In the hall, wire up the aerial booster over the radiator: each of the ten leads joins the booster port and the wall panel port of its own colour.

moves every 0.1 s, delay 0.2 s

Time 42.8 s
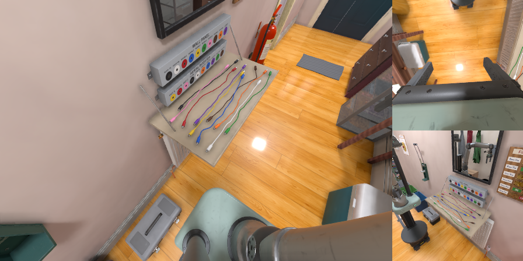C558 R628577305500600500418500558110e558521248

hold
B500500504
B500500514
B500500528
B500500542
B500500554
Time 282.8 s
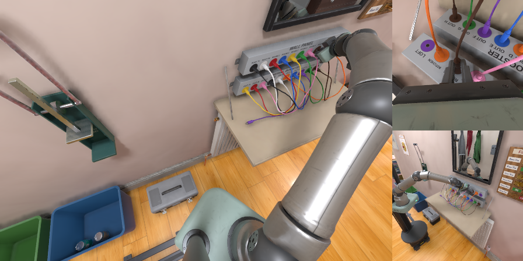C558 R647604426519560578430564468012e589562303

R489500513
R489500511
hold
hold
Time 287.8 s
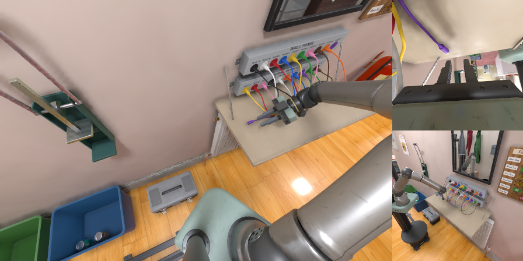C558 R571640347426567488516500401025e597549283

hold
hold
R497503503
R494506506500499500500
R490510509
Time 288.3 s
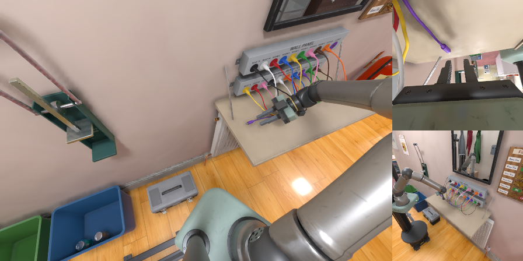C558 R571640348426567488516500401025e597549283

R488511510500498500500
R488511511
R491510511
R494507506
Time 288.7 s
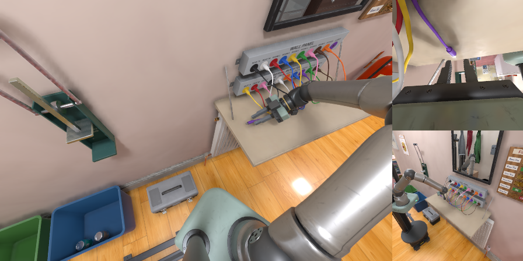C558 R566645352427567486518500402025e597553288

R498504502
R500503500
R500505500
R500506500
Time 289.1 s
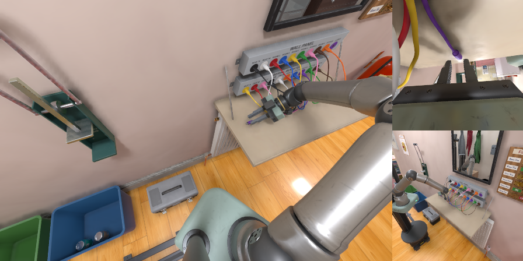C558 R565647354427567486518500402025e597554290

R500507500
R500508500
R500507500
R500504500
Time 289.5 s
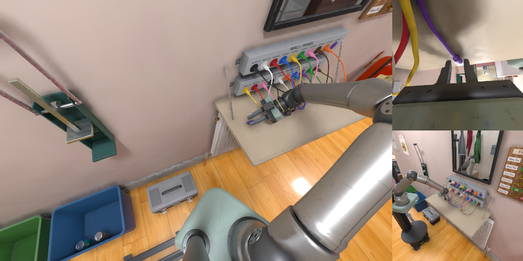C558 R565650354427567487518500402025e598556291

hold
R501501500500500500475
hold
hold
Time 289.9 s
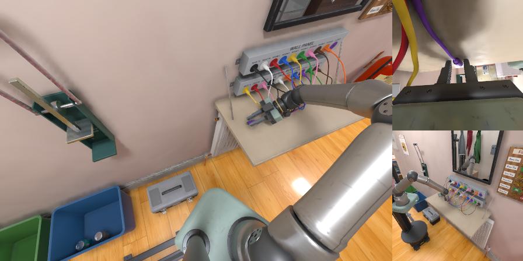C558 R565651354427566487518500402023e598557291

hold
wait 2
R503499493500500499500
R507497485
R512494477501501499500
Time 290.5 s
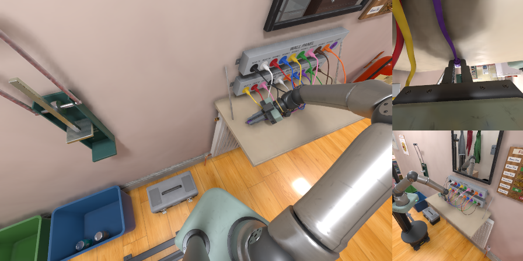C558 R565651354426566487518500402012e599556290

R517492473501503500500
R525489469501505500500
R533489467502506500500e502482470
R538489469503507500500
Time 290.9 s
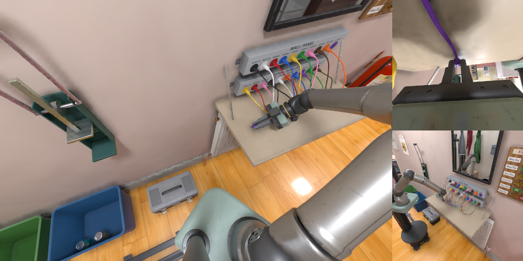C558 R571648343427567490515501401012e600549280

R541489474504508499500
R545488479505509499500
R547488483505509499500
R548488488505509498500
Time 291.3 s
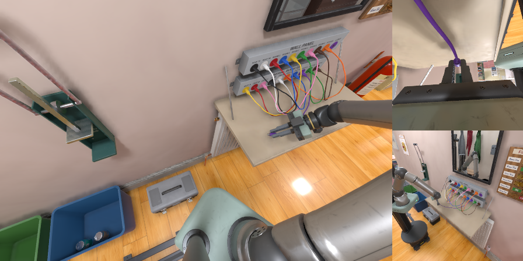C558 R589643331427568503503507400012e602543267

R549488492506510498500
R551488497507511498500
R551489501508512498500
R551488507509512497500
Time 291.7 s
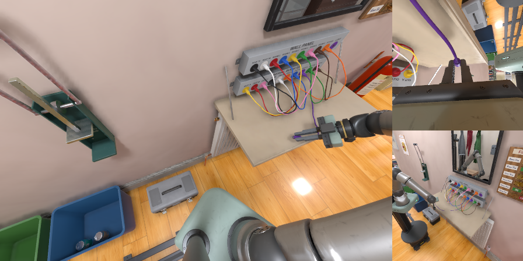C558 R610637326430569519488516402012e606543258

R551487511509513497500
R550487516509513496500
R549487520509513496500
R547486525509513496500
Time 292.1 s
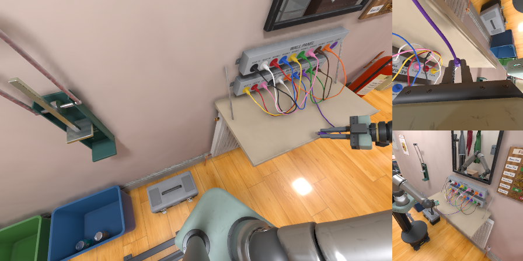C558 R633632330439568541471529409012e612546254

R545486530510514495500
R542486535510514494500
R539486538510514494500e507510510
R535487542510513494500
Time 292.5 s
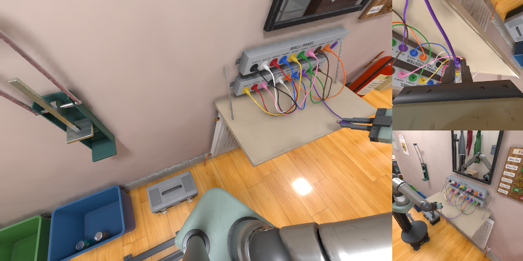C558 R654626342453564561457544421012e617552255

R531487545510513493500
R527486547509513493500
R523486549509512493500
R519487551508512492500
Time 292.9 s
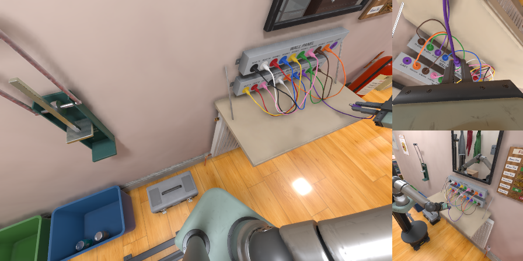C558 R669620361473557577448559438012e620557261

R515487552508511492500
R510486553508510493500
R508488553507510493500
R504488553506510492500
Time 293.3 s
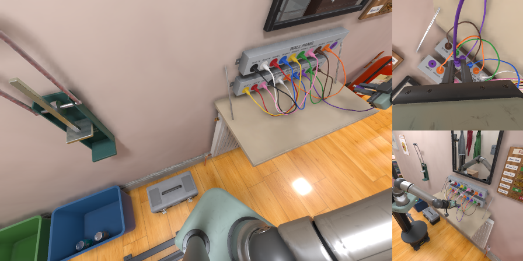C558 R677614382492549587446571455012e620563270

R500487553506509492500
R497488553506508493500
R494490551505508493500
R492491544504507494500
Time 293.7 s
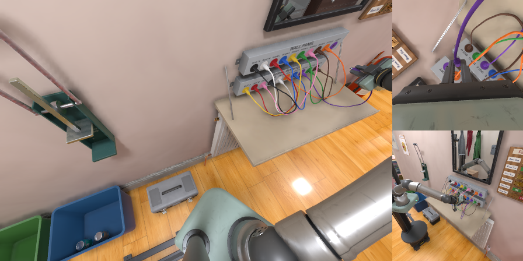C558 R678608405509541591449580469012e616570284

R491492536503506495500
R492496527502505496500
R493498519502503497500
R497499509
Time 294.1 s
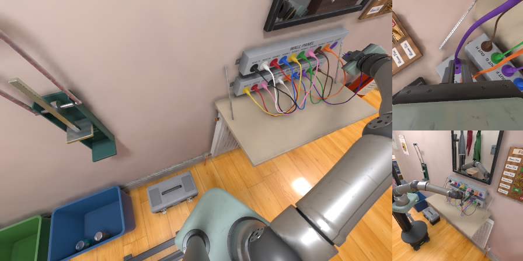C558 R675604423521534592453586479012e610577296

hold
hold
hold
R498501505
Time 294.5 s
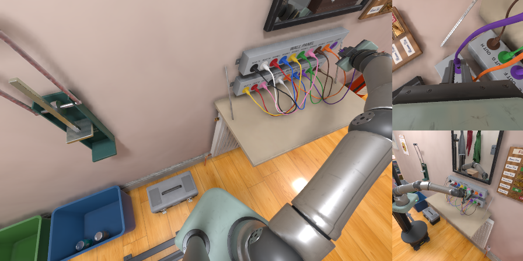C558 R674604426523533592454587481012e609578298

R497501509
R496502512
R495500512
R495500511
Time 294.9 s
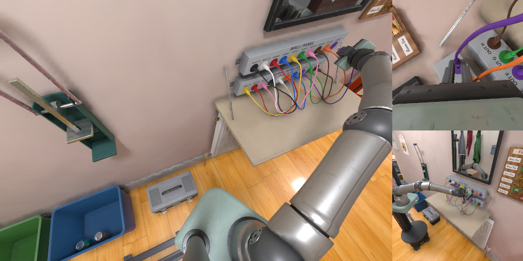C558 R673604429523533592454587481012e608581301

R496500510
R497500507
R497500506
R498499504
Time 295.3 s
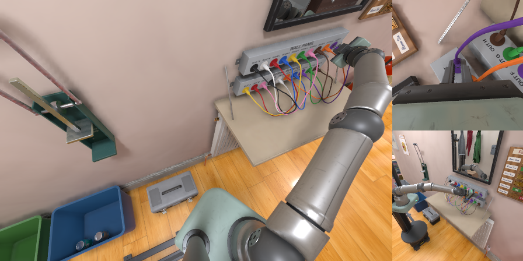C558 R671605433523533592454587481012e605587306

R497500504
R497499505
R495500506
R495501508
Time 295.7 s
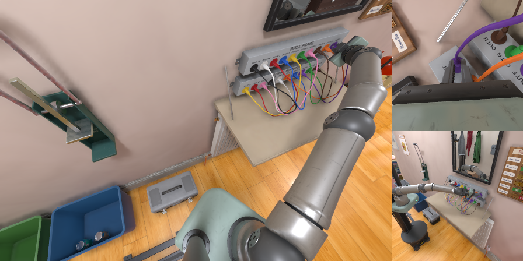C558 R670604435524533591454587481012e604590308

R494501508
R492501509
R490501510
R489501511
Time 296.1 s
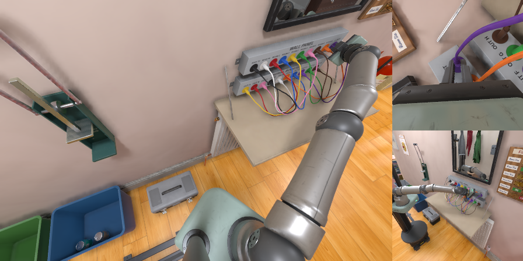C558 R670604436524533591454587480012e603595310

R488501511501499500500
R488501510
hold
hold
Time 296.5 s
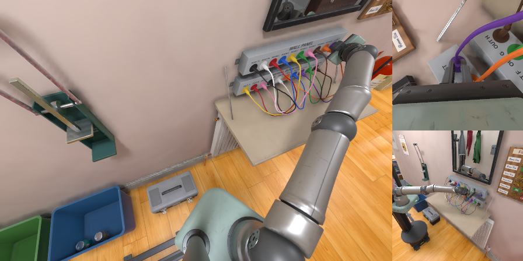C558 R669604438525533591454587481012e603597311

R494500505
R499499500
R500499499
hold
hold
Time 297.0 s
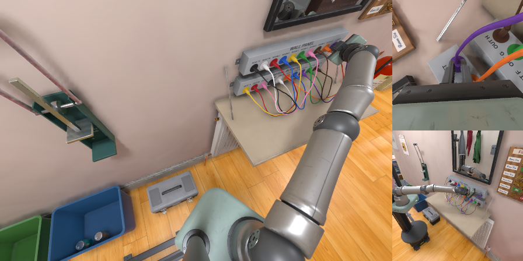C558 R670604436525533591454587481012e603594309

R498499500500499500510
R498499500500499500509
hold
hold
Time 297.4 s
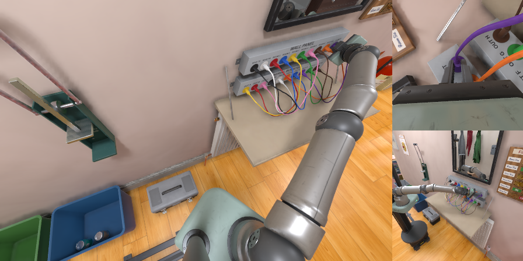C558 R670604436524533591454587481022e604594309

R500499499500500501500
R499496494
R496490487499500502500
R495480480498500505500
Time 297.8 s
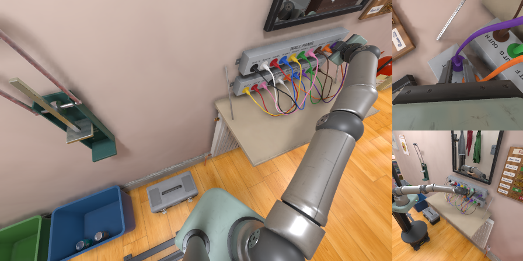C558 R670604436523533591454586480021e604590308

R497475476496500508500
R499471469494499512500
R500470462493499515500
R498477457492500516500
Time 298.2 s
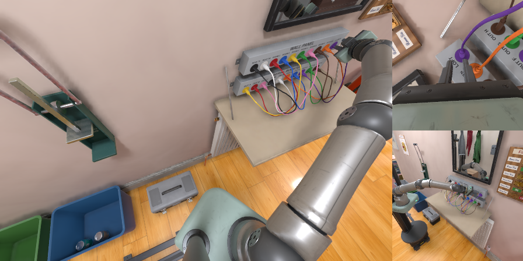C558 R668595427520539590446581477021e604572300

R494484454491501516500
R490492450490501516500
R488498448490501516500
R486502447491501516500e489469473
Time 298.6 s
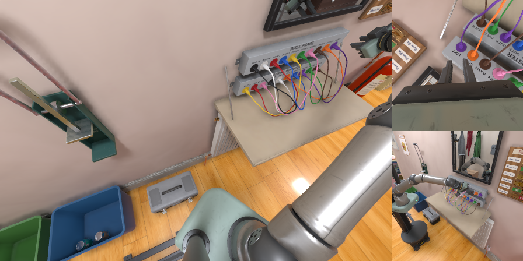C558 R667585408509553584428562469021e602557288

R483505447491501516500
R482507448491501516500
R482508448490500516500
R482508448490500515500
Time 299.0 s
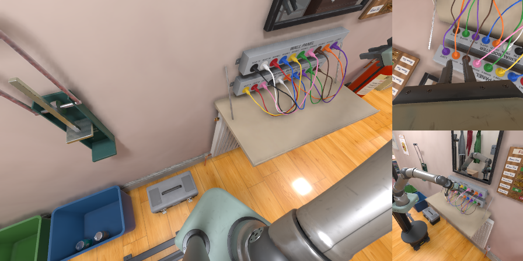C558 R660586384497565576416539463021e597543275

R483508449491501515500
R484507455492501514500
R487506463493500512500
R490504473495499509500
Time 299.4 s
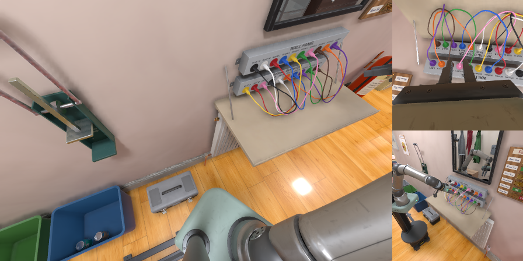C558 R653589362483572567409514461021e593536265

R494503481496499506500
R497502491
hold
R500500500500500500500
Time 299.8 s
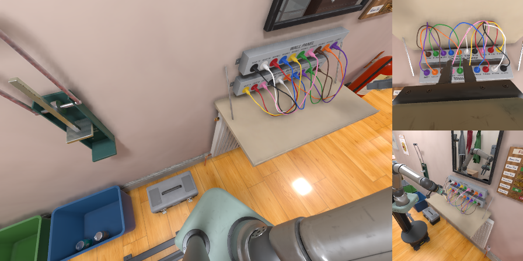C558 R649591351474574562408500461021e592535262

R500500500
hold
hold
hold
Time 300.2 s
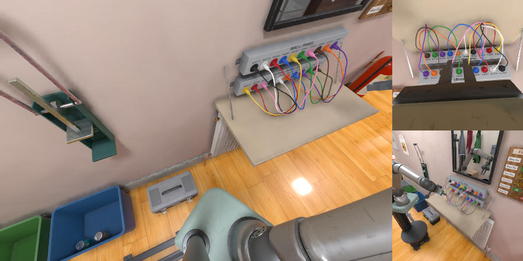C558 R649591350474574562408500461021e592535262

hold
hold
hold
hold
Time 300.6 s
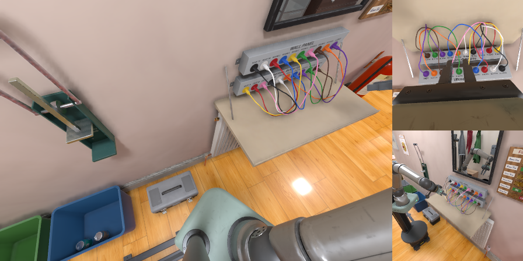C558 R649591350474574562408500461021e592535262

done
